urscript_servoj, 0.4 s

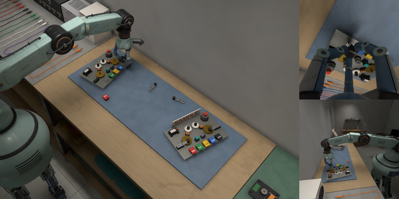R joints 95 74 31 5 78 164, -73 -700 926, 1 4 -100, -17 98 4, 21, tips 0 -11 145, 20 10 146, -21 10 146. Torso joints 310. Base. Camera -1022 118 2085, 43 -47 -77, -72 -69 2
servoj([1.6602, 1.2911, 0.5433, 0.0939, 1.3617, 2.8581])
rq_move(217)
set_thumb([0.000, -0.011, 0.145])
set_index([0.020, 0.010, 0.146])
set_middle([-0.021, 0.010, 0.146])
set_torso([0.310])
set_base([0.000, 0.000, 0.0000])

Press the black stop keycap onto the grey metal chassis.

servoj([1.6644, 1.3118, 0.5547, 0.1014, 1.3230, 2.8430])
rq_move(243)
set_thumb([-0.001, -0.006, 0.143])
set_index([0.005, 0.007, 0.140])
set_middle([-0.004, 0.004, 0.138])
set_base([0.000, 0.000, 0.0001])
